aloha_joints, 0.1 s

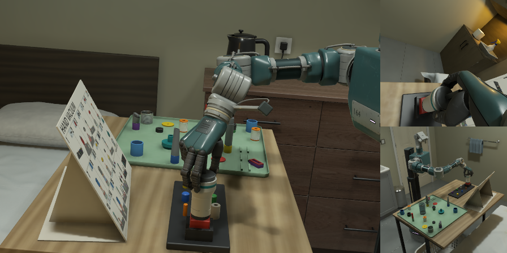R joints 84 11 -82 86 61 -67 38, 574 166 149, 0 -1 -100, 77 64 -1, 50, tips 16 13 124, 24 79 125, 6 78 125, -10 43 56, -22 42 51. Torso joints 647. Base. Camera 880 1192 615, -24 -92 -31, -97 23 7
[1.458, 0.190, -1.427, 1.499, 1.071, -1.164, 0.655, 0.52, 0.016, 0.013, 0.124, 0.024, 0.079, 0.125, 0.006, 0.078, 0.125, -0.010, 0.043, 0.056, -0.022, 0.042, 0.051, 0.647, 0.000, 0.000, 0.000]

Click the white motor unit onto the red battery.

[1.474, 0.197, -1.435, 1.512, 1.083, -1.164, 0.664, 0.36, 0.019, 0.052, 0.113, 0.023, 0.060, 0.122, 0.005, 0.060, 0.120, -0.010, 0.043, 0.056, -0.021, 0.041, 0.051, 0.648, 0.000, 0.000, 0.000]
